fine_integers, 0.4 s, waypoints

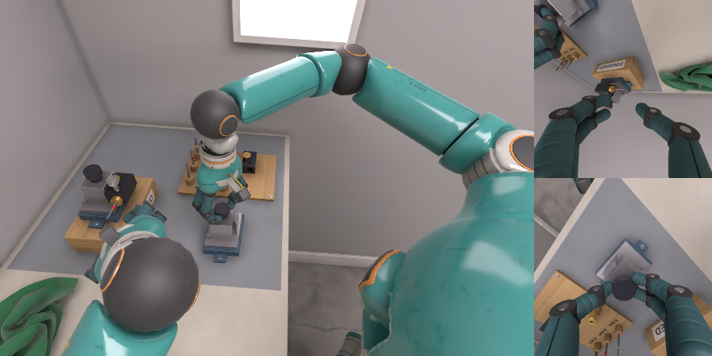R 485 -8 102, 2 0 -100, 25 97 1, 22, tips 0 -20 144, 12 18 146, -12 20 146. L 518 172 202, 73 -19 -65, 3 97 -25, 34, tips 0 26 146, 12 -25 147, -12 -25 147. Base. Camera 224 253 587, 35 -59 -73, -83 -56 4
48456,-814,10183,3927,30931,112,2233,0,-2046,14449,1151,1844,14582,-1152,1951,14593,51779,17230,20203,-866,23003,-3054,3371,0,2613,14576,1151,-2463,14688,-1152,-2473,14690,0,0,0

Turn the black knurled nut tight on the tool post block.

48302,-694,10282,17663,25583,-24,758,0,-304,13845,1152,344,14073,-1151,337,14067,51729,17218,20201,-865,23001,-3053,3404,0,2675,14511,1152,-2500,14697,-1152,-2510,14698,-8,-4,0
